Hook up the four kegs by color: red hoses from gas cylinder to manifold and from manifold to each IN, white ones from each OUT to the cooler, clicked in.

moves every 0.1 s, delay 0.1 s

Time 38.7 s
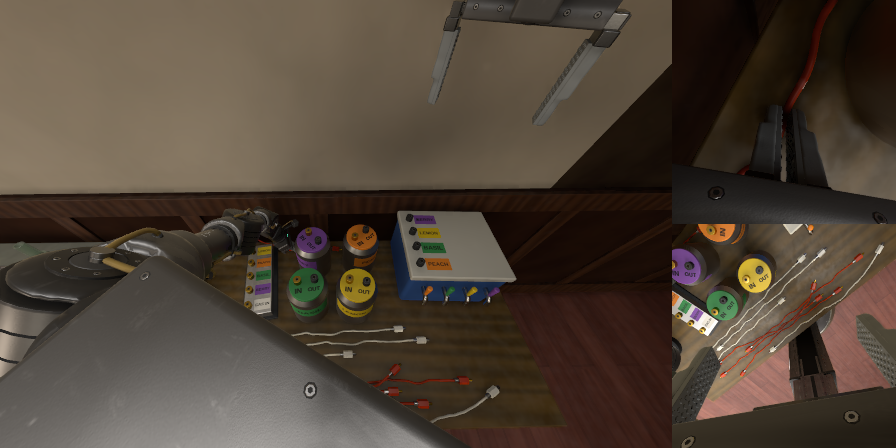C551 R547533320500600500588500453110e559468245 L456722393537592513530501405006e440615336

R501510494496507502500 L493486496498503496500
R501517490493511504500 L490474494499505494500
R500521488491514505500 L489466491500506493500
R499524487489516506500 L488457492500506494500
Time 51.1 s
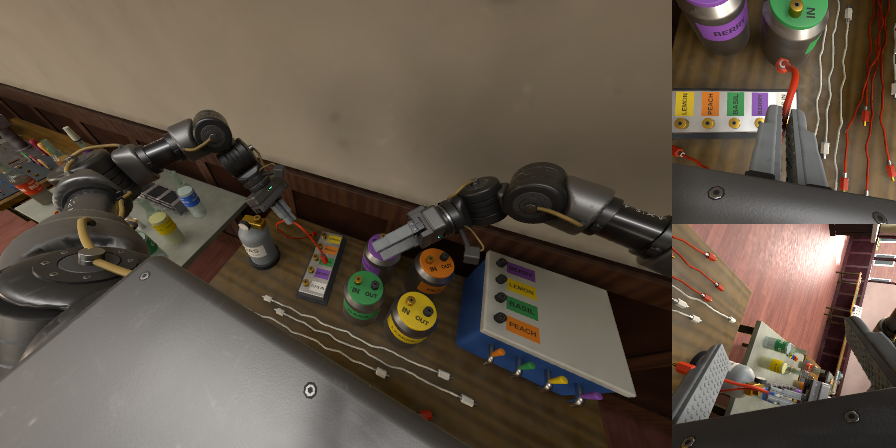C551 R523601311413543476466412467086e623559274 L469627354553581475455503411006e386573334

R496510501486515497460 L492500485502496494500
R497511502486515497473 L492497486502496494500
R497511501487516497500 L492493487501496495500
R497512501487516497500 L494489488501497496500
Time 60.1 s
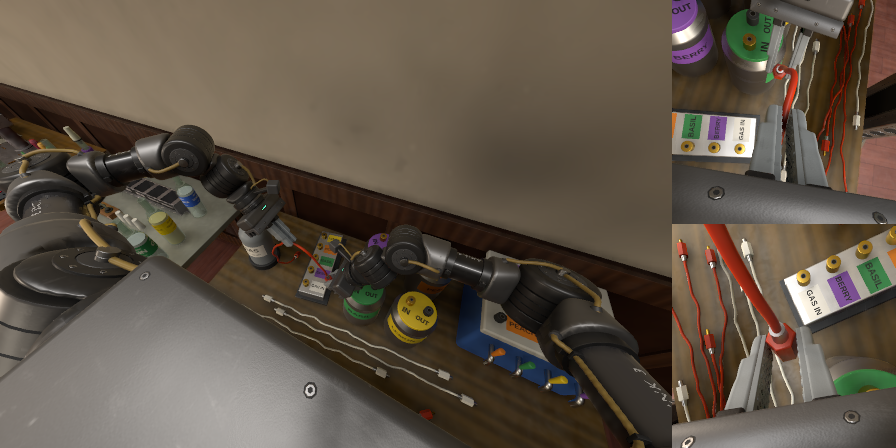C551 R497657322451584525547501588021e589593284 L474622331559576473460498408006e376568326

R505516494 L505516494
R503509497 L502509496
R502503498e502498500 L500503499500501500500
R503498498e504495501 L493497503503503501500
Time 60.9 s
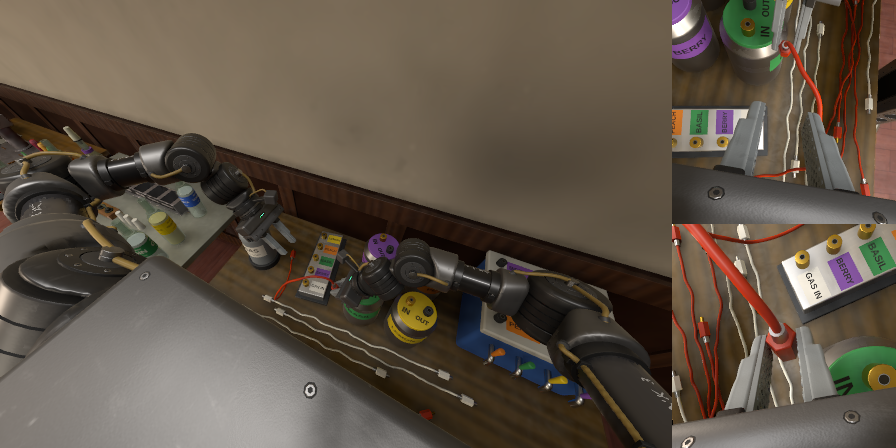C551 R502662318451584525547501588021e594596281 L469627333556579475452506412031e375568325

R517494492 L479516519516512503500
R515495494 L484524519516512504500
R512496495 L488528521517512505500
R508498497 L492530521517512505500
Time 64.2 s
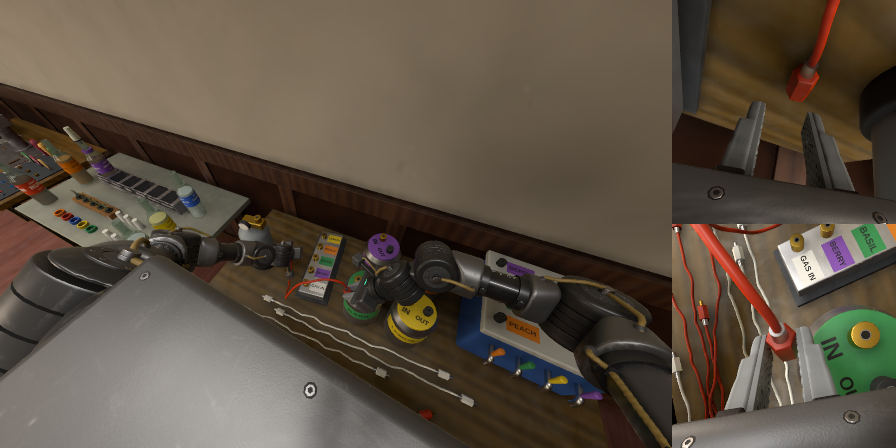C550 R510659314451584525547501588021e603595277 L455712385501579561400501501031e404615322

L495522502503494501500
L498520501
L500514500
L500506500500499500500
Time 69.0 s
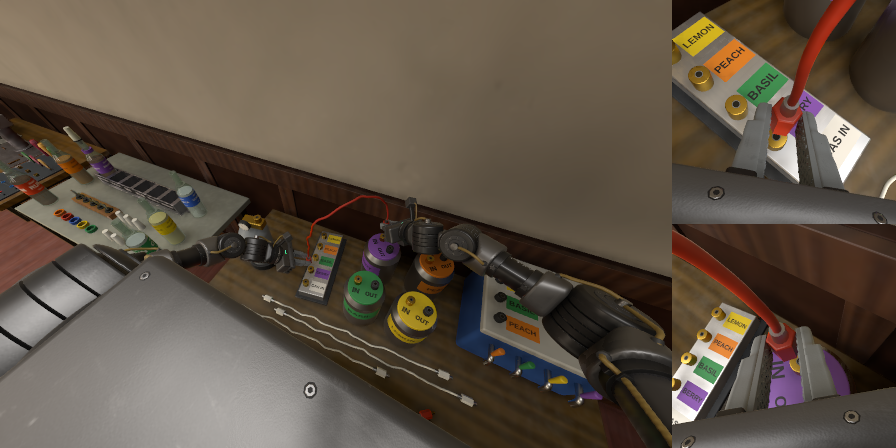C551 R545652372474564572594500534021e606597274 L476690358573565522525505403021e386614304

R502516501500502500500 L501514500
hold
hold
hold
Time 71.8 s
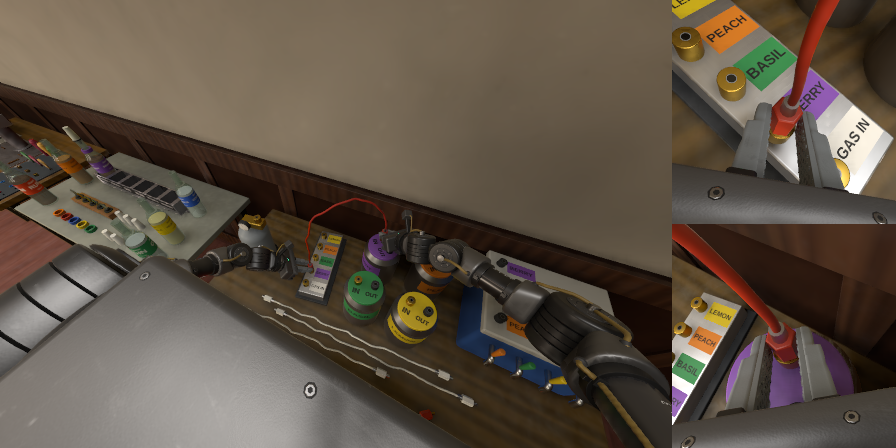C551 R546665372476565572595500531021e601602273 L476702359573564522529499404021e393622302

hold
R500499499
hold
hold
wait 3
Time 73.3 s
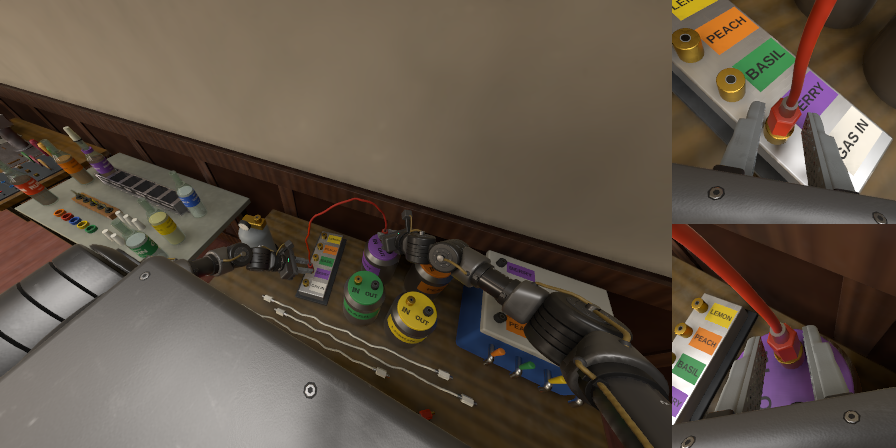C550 R546665372476565572595500531031e601603273 L476702359574564523529500404031e393622302

Re498507496
R500500500e497512493
R501498497e498514490 L498498499
R503490491502499499500e507511487 L491490497501501501500
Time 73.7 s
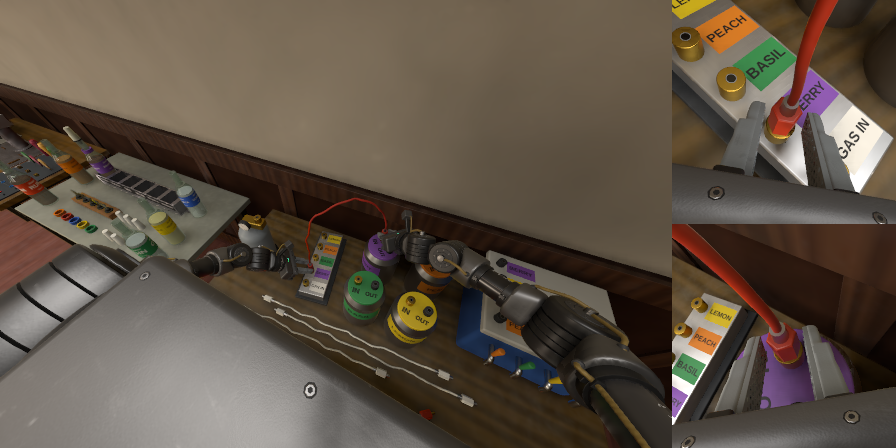C551 R546665372476565572595500531031e600605272 L476702359573564522530500404031e393622302

R506483482503499497500 L482482495501501503500
R507482466504498495500 L471478492501503507500
R505485453504497493500 L466479490501504509500
R502493445504497492500 L465483490501505511500
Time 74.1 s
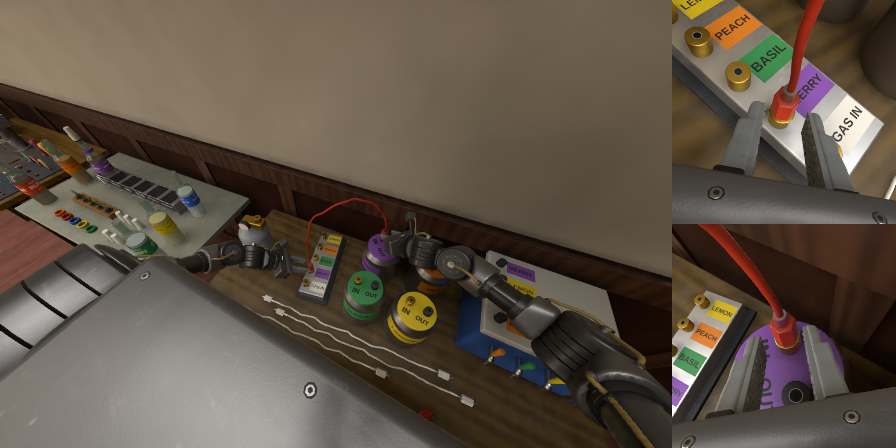C551 R548660365477563574594495533031e606608265 L470697357571567522528502404031e386616301

R499500444504497491500e525508470 L468488491500504512500
R496506443502496491500e520508472 L469492492500505512500
R495508444501496491500e516507474 L470496493500505512500
R493509444500496490500e511508476 L470498493501505513500
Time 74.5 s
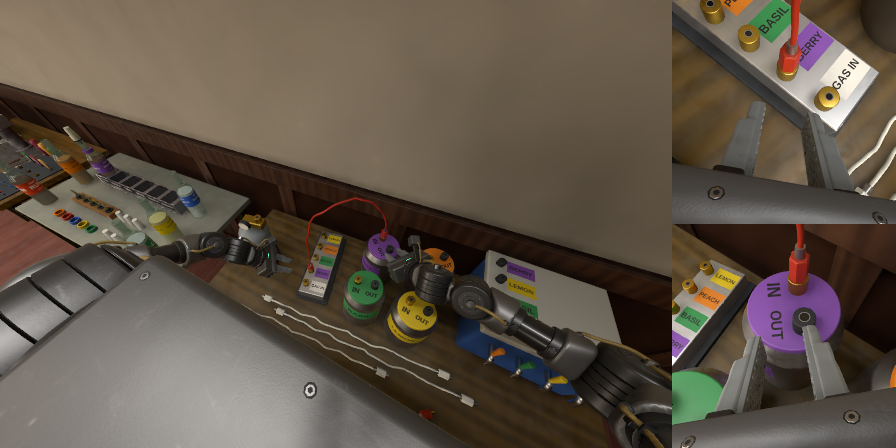C550 R548658344481562576591483537031e617611253 L457691354561577518521507403031e377604303

R492511443499496490500e508508479 L470499492501505514500
R490512443497495489500e504508483 L468499492501505514500
R489512444495495489500e500508488 L466500492501506515500
R488514445493494488500 L464502491500506517500
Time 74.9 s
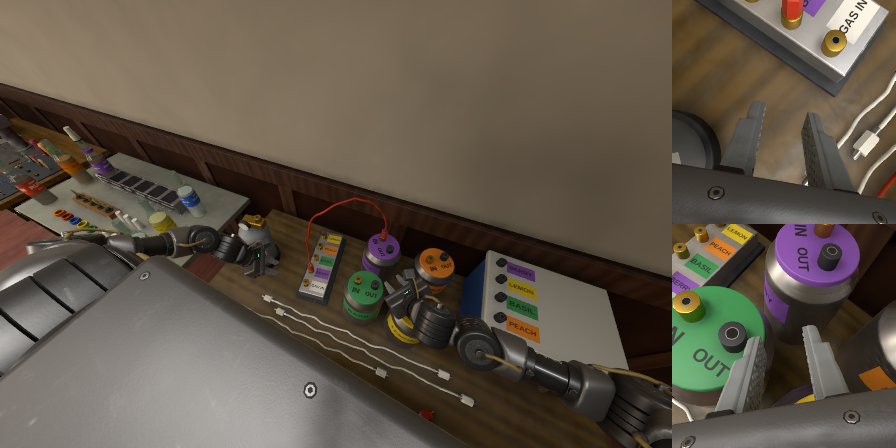C550 R544662322486565574586471542031e620614245 L445690351547587516513511401031e372596305

R487516447491493488500 L463503491500506518500
R486518449490493487500 L461503492501506518500
R487520452489493487500 L460503491501507519500
R489522456487493487500 L460504491501507519500
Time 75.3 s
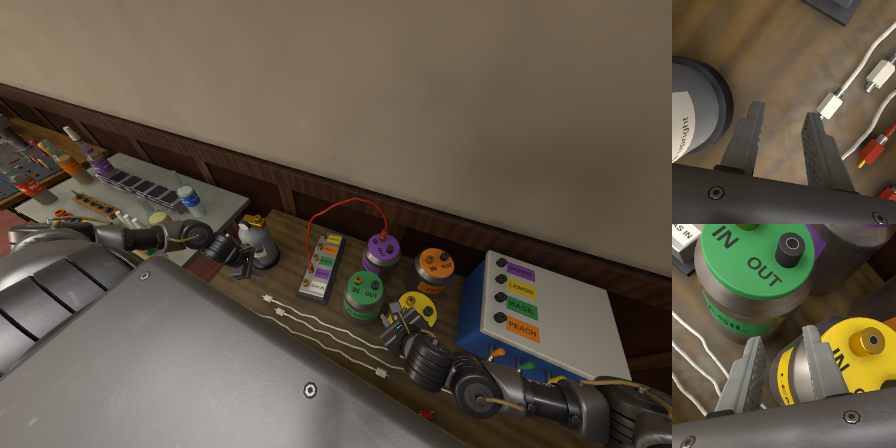C550 R540667303490574567578464552031e618616245 L432691348529595514503513401031e370589307

R489524458486493487500 L462504492501507519500
R493525462485493488500 L463504490500506518500
R495524470486493489500 L465504490500506518500
R498527474484493489500 L466506493500506517500
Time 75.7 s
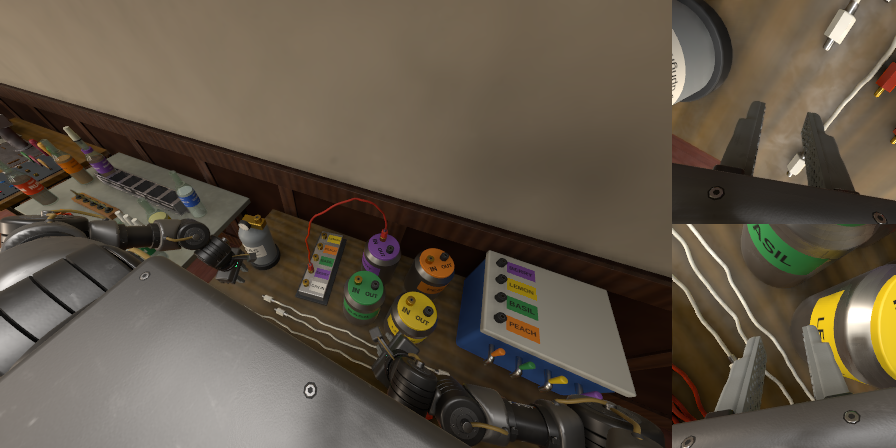C550 R535677284499587550563462567031e610627235 L415693344503599513489514402031e369586308

R499525481485493489500 L467507494501506517500
R501526485484494490500 L469509494501505516500
R504526489484494491500 L470510493501505516500
R505527491483494492500 L473510494500505516500
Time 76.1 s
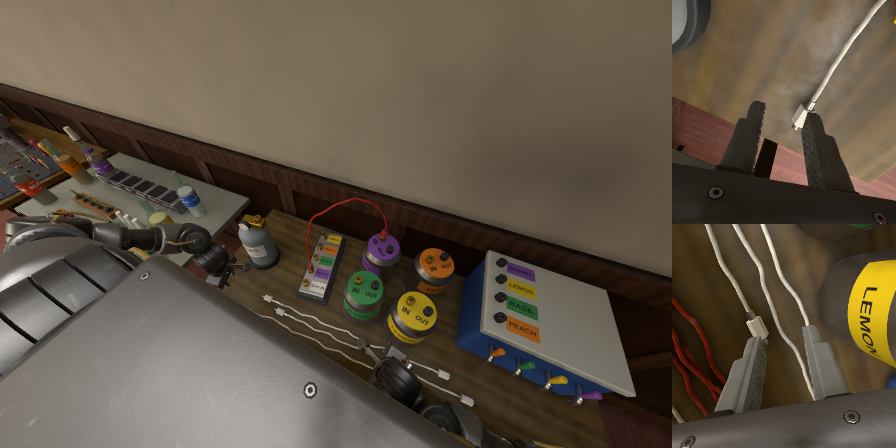C551 R535687275509595530552470580031e596639218 L401696341482597515478511403031e370588308

R506527493483495491500 L474512494500505516500
R507528496483495491500 L477515496501504515500
R507528498484496490500 L479518496501504514500
R506530498484497489500 L482522497501503514500
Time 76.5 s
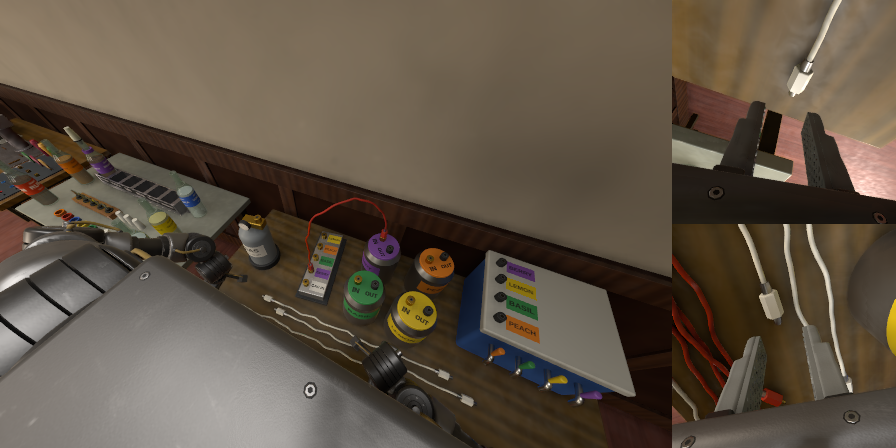C550 R537698272518598508543484589031e582645214 L391700339463591517470506405031e372594307

R505529499486498488500 L486524497501503513500
R503523499489498490500 L491521498501502511500
R502515500493499493500 L495515499501501507500
R501508499 L498508499501500504500
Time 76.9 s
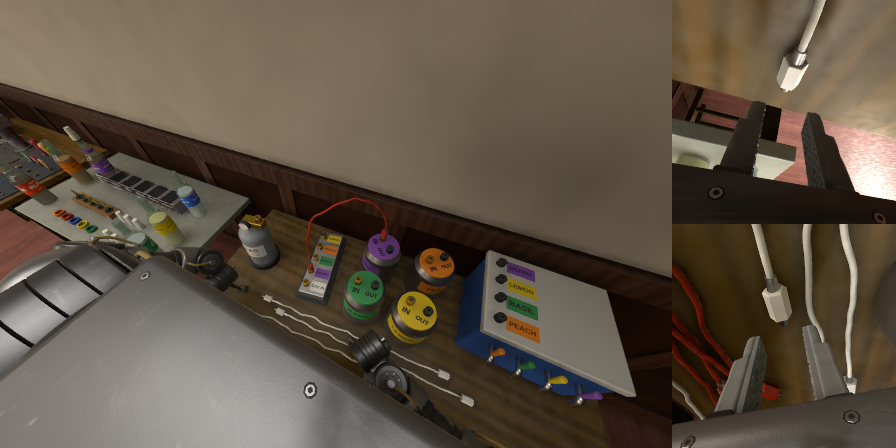C551 R539709271532594490538497592031e572645220 L385709338448583520466501406031e377603305

hold
R500500499
hold
hold
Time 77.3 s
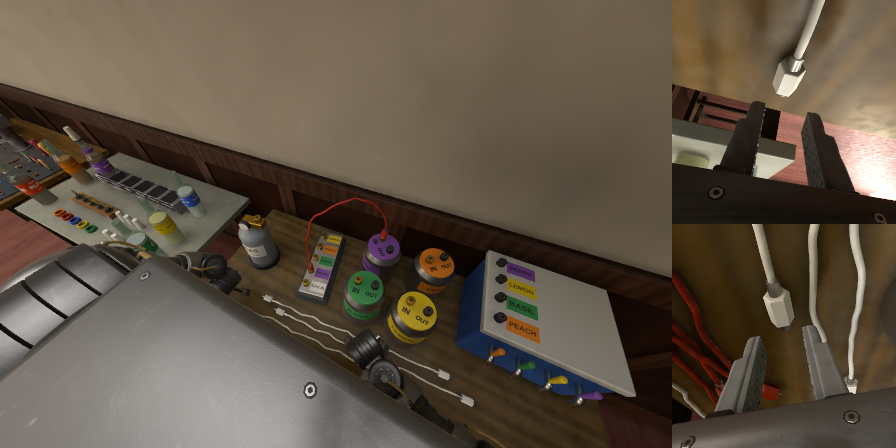C550 R539711271535593488538498593031e570645221 L384711338445581521465501406031e379606305

R500504501499500498500 L500504501500501501500
R500511501497500495500 L500511502501502503500
R499517501495500493500 L500517502502503505500
R499520501495501492500 L499521501502503505500
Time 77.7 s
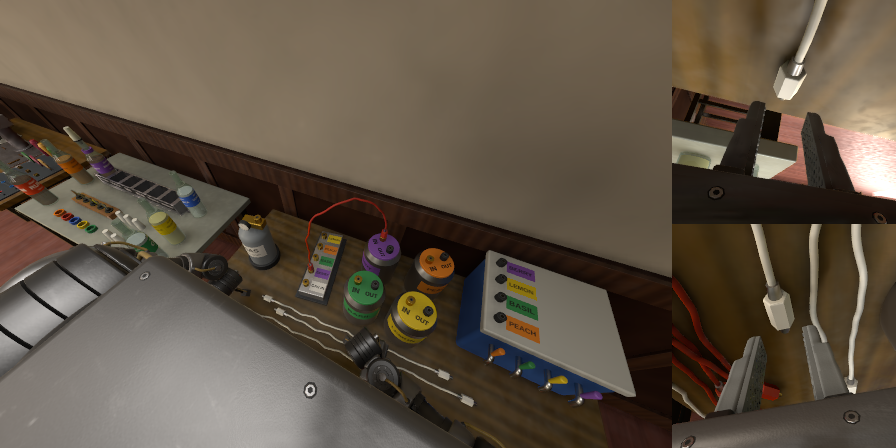C550 R539713271538592486538498593031e569645223 L384713338445580522464501407031e380607305

R499518500496501493500 L500519501501503504500
R500514500498500495500 L500514500501502503500
R500508499 L501507500
L500502499500501501500
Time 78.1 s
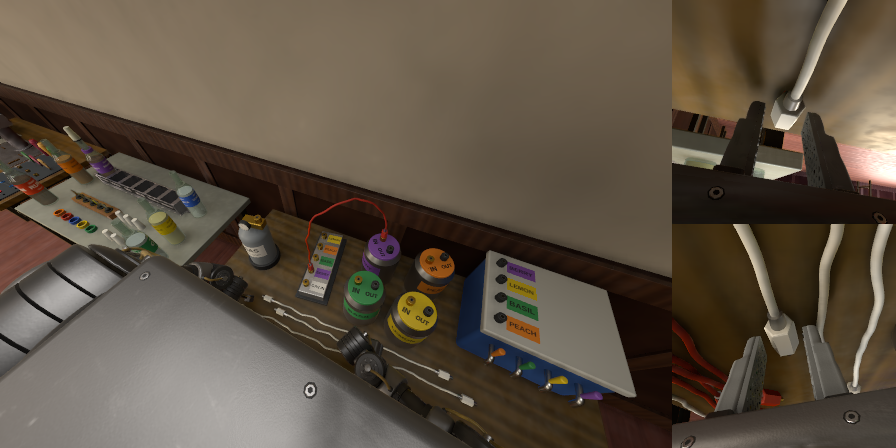C551 R539720271546587481538500592031e562644228 L384720339441577525461500408031e385612305

R500501499500500500500
R500500500500500500469 L500500500500500500469
hold
L500500500
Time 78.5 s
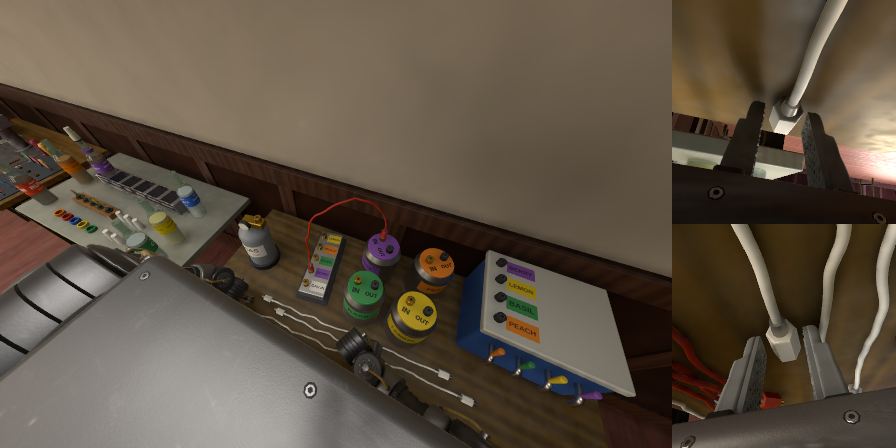C550 R539721272547586481538500592031e561644229 L384721339440576526460500408031e385613305

hold
hold
hold
R503496501503501502500 L505493501500500496500
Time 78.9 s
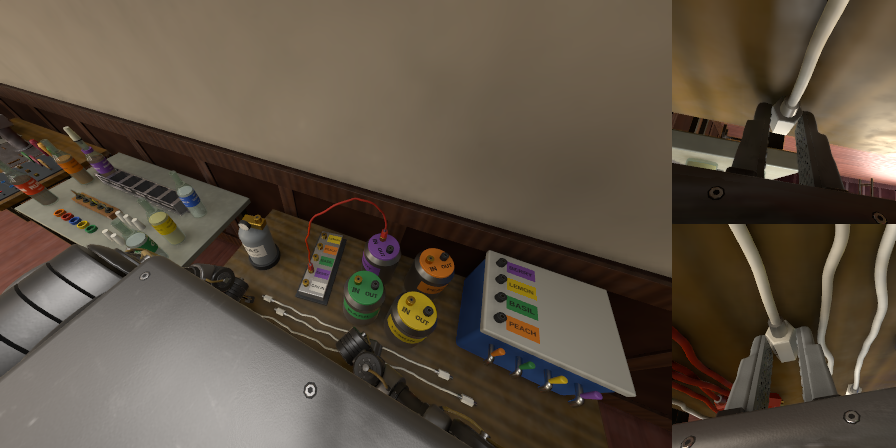C550 R539721272547586481538500592021e561644229 L384721339440576526461500408021e385613305

R506491502507501504500 L511484503501500492500
R510485503512502507500 L519473506502500487500
R513479503516503508500 L526464506502499484500
R517472503518504509500e549497484 L531458507501499482500
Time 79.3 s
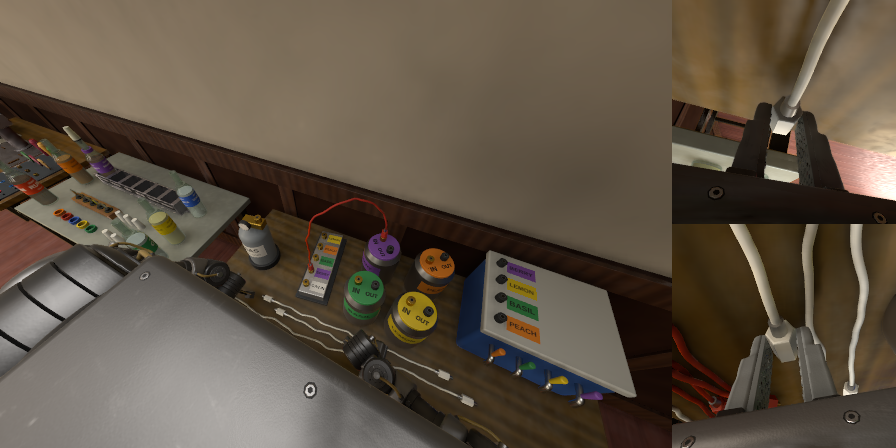C551 R542717272541591490540492591021e568645225 L390714340450582527461507408021e381607305

R519467503518504509500 L533455508501498481500
R521462503518505509500 L535453509501498481500
R521460503517505508500 L536453508501498481500
R522459504517505508500 L538452507501498482500
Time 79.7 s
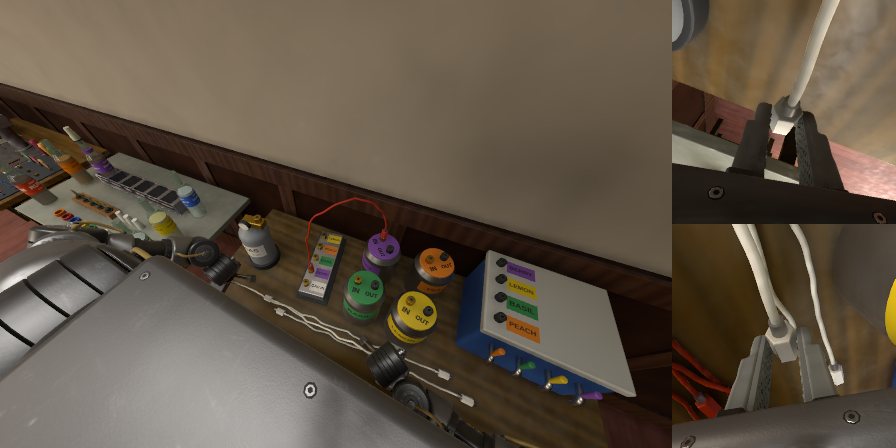C551 R549703274529595511548475584021e588642219 L403696343472592528466518408021e372593308

R523459505517505508500 L540453507500497482500
R525459506516505508500 L542453507500497483500
R525460508515505507500 L543455507499497483500
R526460512515506507500 L545457507500497483500
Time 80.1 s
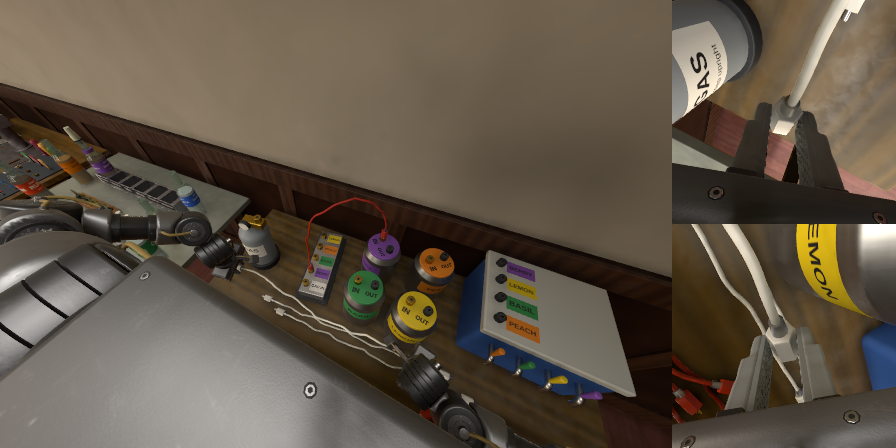C550 R558687276521593531556463574021e609633218 L418677346493596528475525407021e369580312

R526461516516506507500 L546459507500496483500
R528464520516506507500e540464503 L550462507499496482500
R528468522516506507500e535464502 L550467507499496483500
R523478518512505506500e523476495 L541478505499497487500
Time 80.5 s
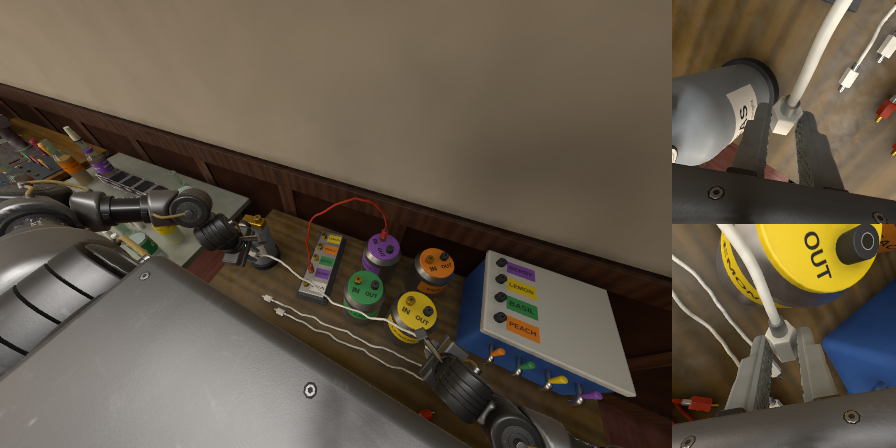C550 R569672282516586549566454560021e626620220 L437661348514595527486529405021e369575315

R515487513508503504500e510490490 L528488503500498491500
R509493509505502503500e500504483 L520493502500499494500
R506492511505501503500e489517470 L517494502500499494500
R509493510505502502500e480526455 L518495501499499495500
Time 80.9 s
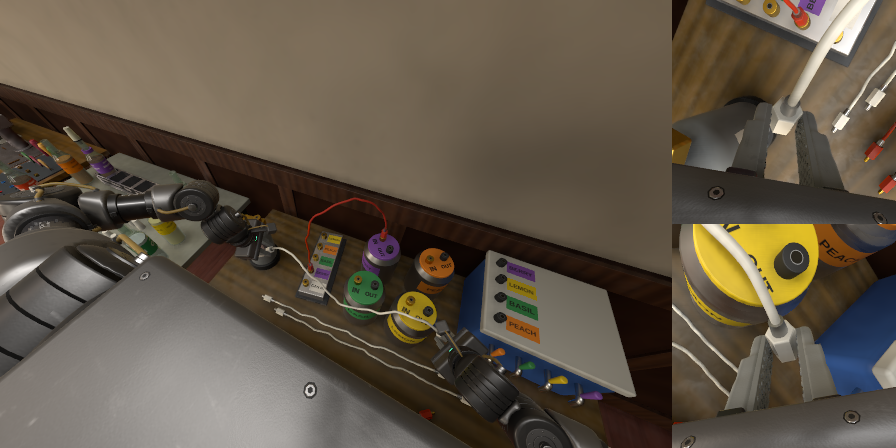C551 R574667287513581557571452552021e631615216 L448656350525593528492530405021e372578317

R513494510505502502500e481522457 L518495501499498495500
R517493512506503502500e490510468 L523494501500498494500
R522490517507503504500e500500481 L533493502500497491500
R526488521508504506500 L544493503499496489500
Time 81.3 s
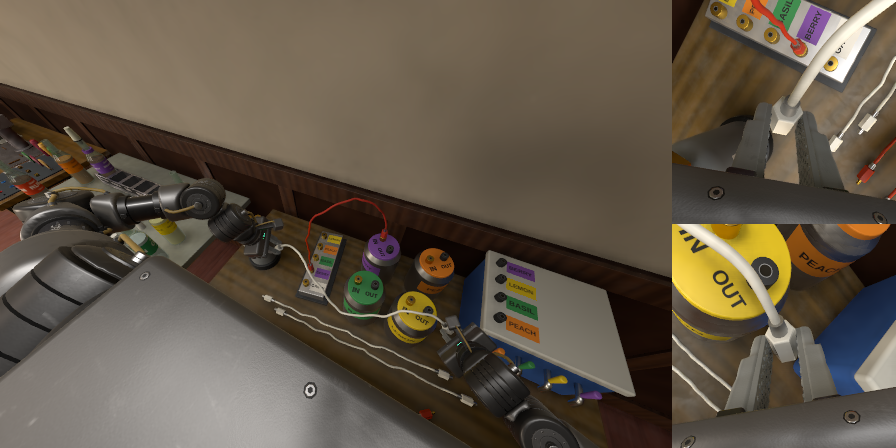C550 R579664292512577563574451546021e625623201 L456654350531591528497530405021e374583319

R530489524509505508500 L552493502498495487500
R533487528510505509500 L558493500498495487500
R537485531510506510500 L562493499499495486500
R537485531509505510500 L562493498499495487500
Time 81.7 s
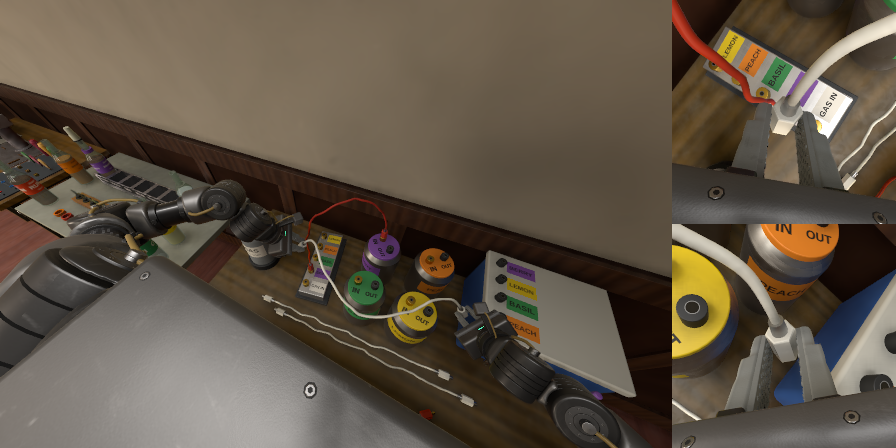C551 R591659302509570571582454535021e629618199 L477651350545585528508527404021e384594322

R538485532508505510500 L562494498498494487500
R537484533507505510500 L561494499497494488500
R538485533507505510500 L561495500497494489500
R538485532506505510500 L561494502497494489500
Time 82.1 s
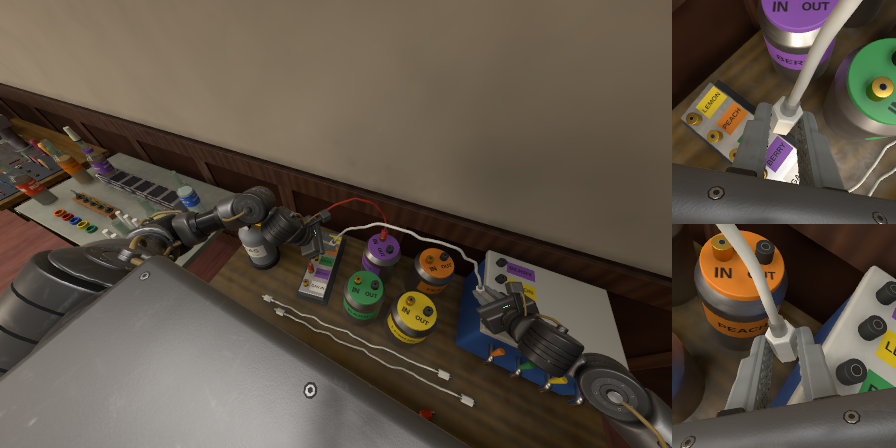C550 R606653315505563578590463524021e635612202 L502649350556577530520522405021e400608325

R538485531505505510500 L561494505497494490500
R537485531505504511500 L559495508497494491500
R538487532505504512500e506490519 L559496511497494491500
R539489533505505513500 L559498512496493491500
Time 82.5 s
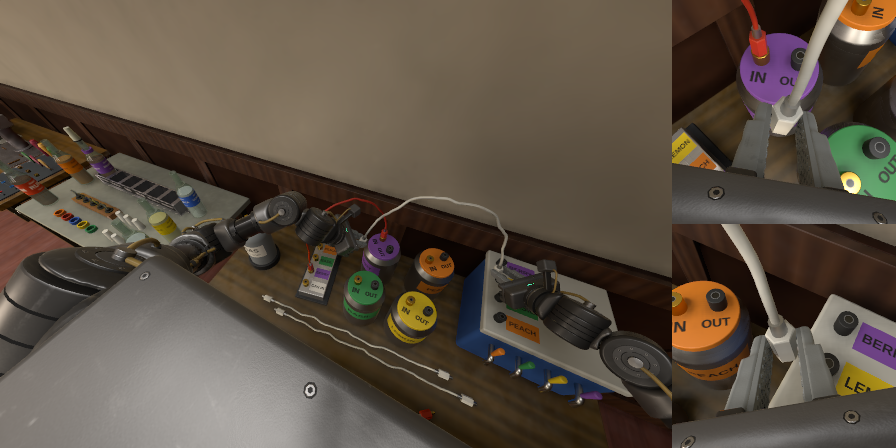C550 R621648327501557582596476516021e637609207 L526647352563571531530514406021e420619327

R540496533504506514500 L555506514494492491500
R539506533504506515500 L550517514493491491500e537517488
R531514525503505513500 L535524512494492493500e524514486
R517518514502503508500 L518524508497495496500
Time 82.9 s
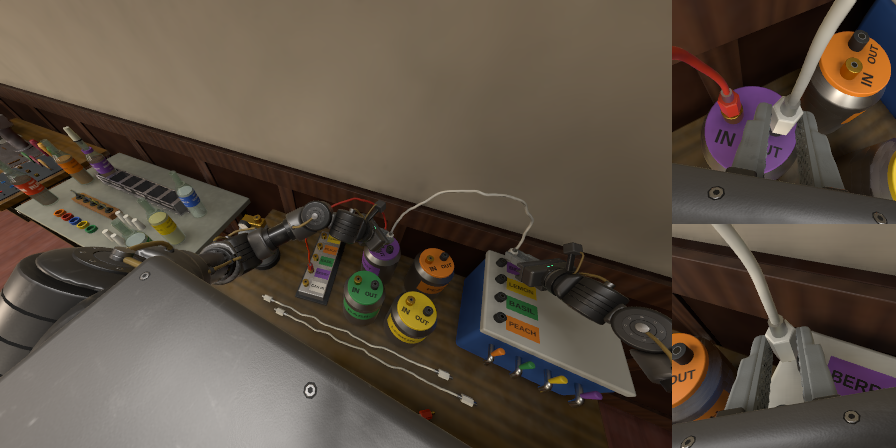C550 R637647341496552585600495508021e637607217 L548651357568566532541502409021e438625325

R506515504501502503500 L504517504499498498500
R500508500
L498501499
hold
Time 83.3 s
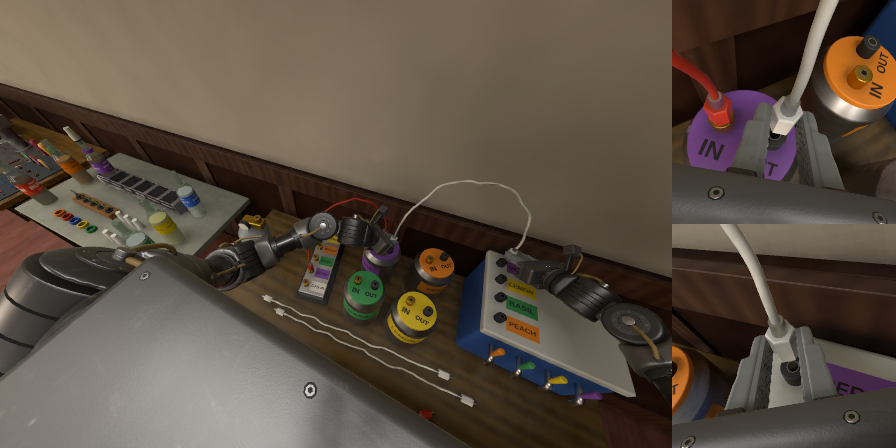C550 R640652343496551586600499505021e635609221 L551657359569565533544499410021e441629321

hold
hold
hold
hold
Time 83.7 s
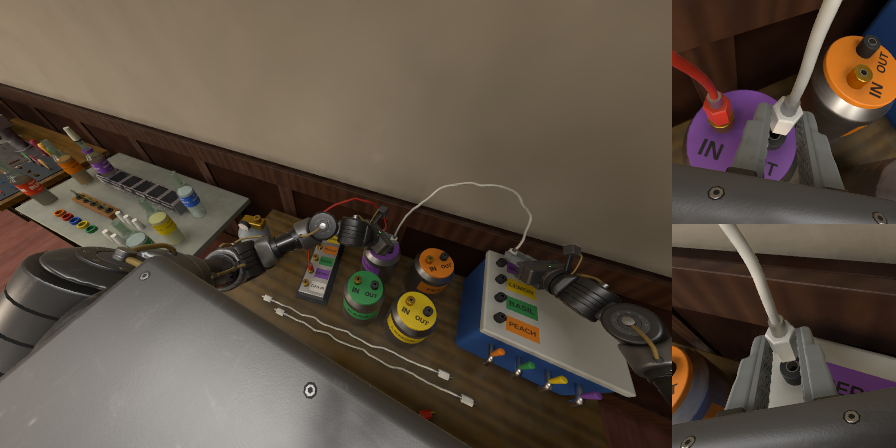C551 R640652343496551586600499506021e635609221 L550657359569565533544499410021e441629321

hold
R500503499500500501500 L499506500
R500508498 L499512501
R500511498 L499515501
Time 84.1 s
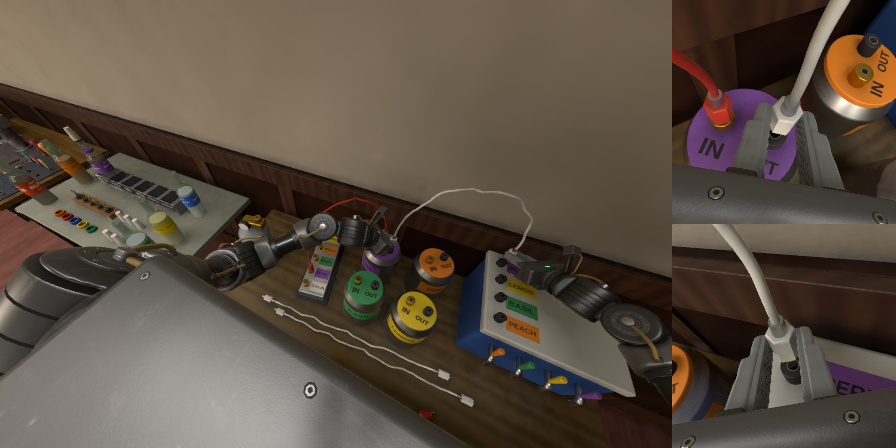C550 R640653343495551586600500506021e635609221 L550658359569565533544499410021e441629321

R499512499 L499513500
R499513500 L500513499
R499516500499501500500 L500515499
R500521499496501500500 L499519500499500502500
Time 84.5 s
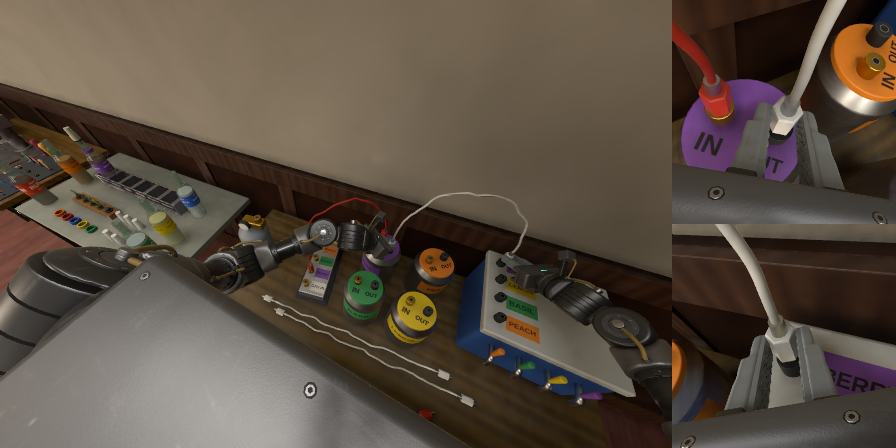C550 R640657342495550586600500505021e634611221 L550663359569565533544499410021e440630319

R499526499494500500500 L499522500498500504500
R499525499 L499521500498500505500
R499521499494499500500
hold
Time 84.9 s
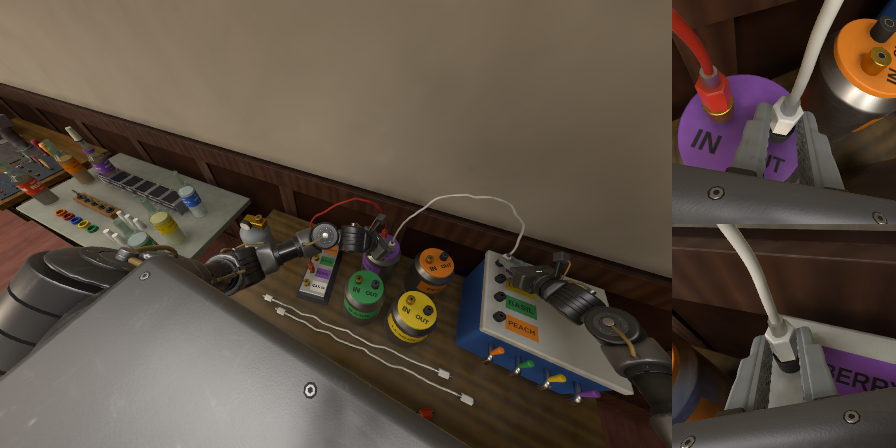C550 R641660344496550586600499504022e633612225 L551666361569564534544500410021e442631320

hold
hold
hold
R499508499498500501500 L500508500498500502500
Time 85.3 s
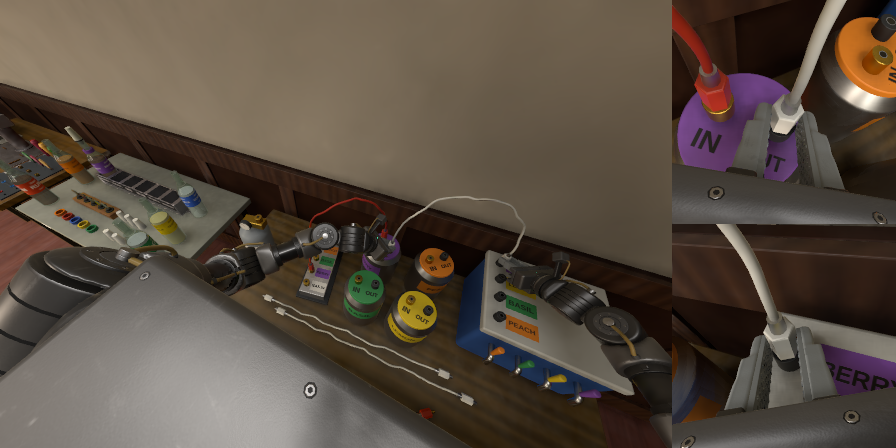C550 R641661344496551586600499505021e633612225 L551666361569564534544500410021e442631319

R499500500500500501500 L500501500499500500500
R499497500 L500498500
R499495500 L500496500
hold
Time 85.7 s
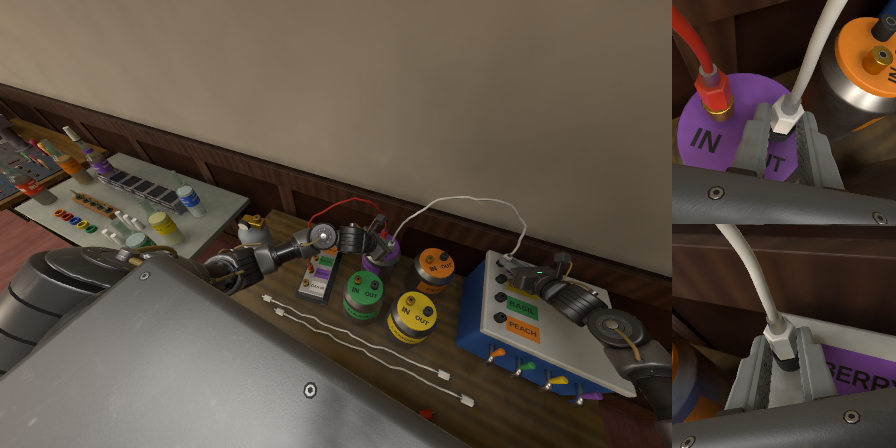C551 R640660342496551586600500505021e632612221 L550665359569565533544499410021e439631317

R499495500501500500500
hold
hold
hold
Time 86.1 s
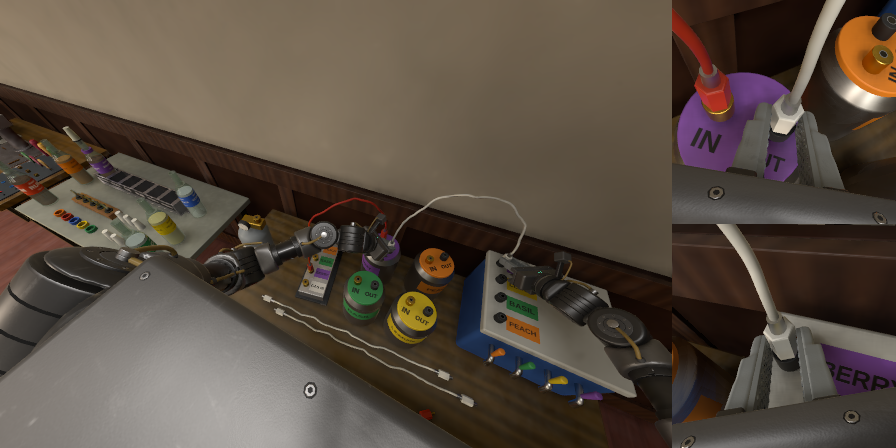C551 R640660342496552585600500505021e632612221 L550666359568565533544499410021e440631317

hold
R499498499500500500500 L499499499500500500500
hold
hold
hold
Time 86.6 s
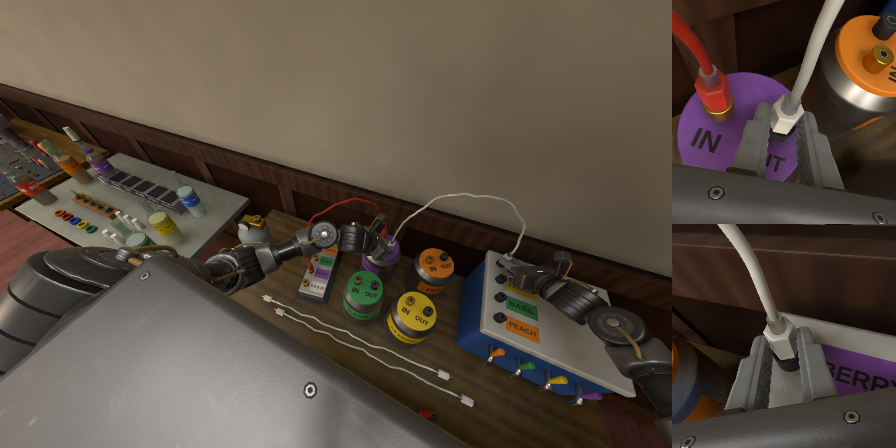C551 R640660342496553585600500505021e632612222 L550666359568566533544499410021e440631318

R499499499500500500500
hold
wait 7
R499499499500500500510 L499499499500500500510
hold
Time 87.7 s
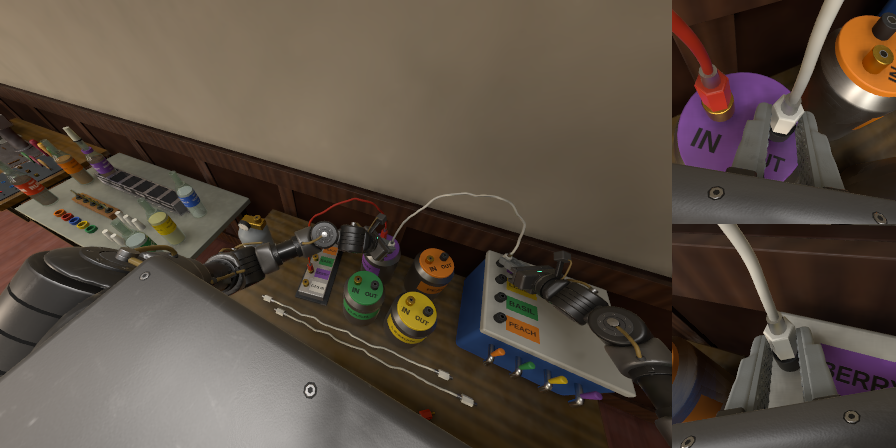C551 R640660342496553585600500505021e632612222 L550666359568566533544499410021e440631318

hold
R500500499
R500498497501500499500 L497498499501500500500
R501491489502499498500 L492490496503501500500
